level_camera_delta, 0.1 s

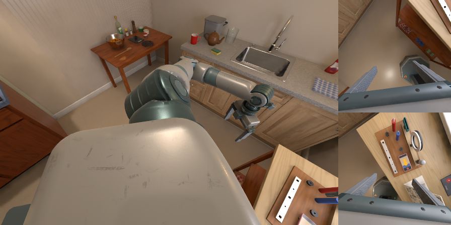R 605 544 -52, 1 100 0, 17 0 -98, 128. L 344 605 324, 0 100 0, 17 0 -99, 128. Base. Head 80 54. Camera 1660, 0 81 58, 100 0 0

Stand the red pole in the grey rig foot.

L500500500 B548539508
